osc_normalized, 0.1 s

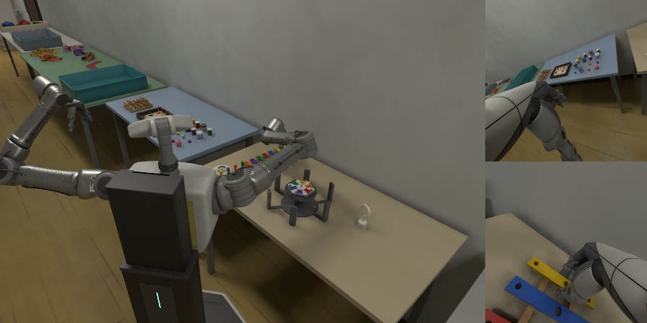R 809 -359 24, 0 0 -100, 76 -64 0, 20, tips 16 33 135, 25 70 135, 7 69 135, -11 43 71. L 359 537 341, 0 0 -100, -100 0 0, 104, tips 9 10 133, 25 -112 135, 7 -113 135, -11 -113 131. Base. Camera -814 -416 952, 84 16 -52, 18 -98 -1

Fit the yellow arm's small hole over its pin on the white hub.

[0.000, 0.000, 0.000, 0.000, 0.000, 0.000, 0.92, 0.002, 0.039, -0.012, 0.000, -0.010, -0.005, 0.000, -0.009, -0.008, 0.000, 0.000, -0.014, 0.000, 0.000, 0.000, 0.000, 0.000, 0.000, -1.00, 0.000, 0.000, 0.000, 0.000, 0.000, 0.000, 0.000, 0.000, 0.000, 0.000, 0.000, 0.000, 0.000, 0.000, 0.000]
